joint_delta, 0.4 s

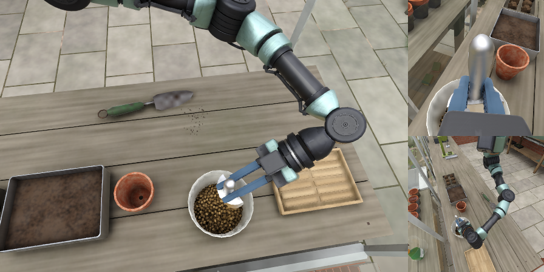R joints -42 75 87 64 49 95 -84, 481 -87 217, -42 -72 -55, -87 49 3, 17. Torso joints 694. Camera 504 -207 693, -25 36 -90, 80 60 2

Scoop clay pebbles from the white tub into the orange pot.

R494521486523483506471483
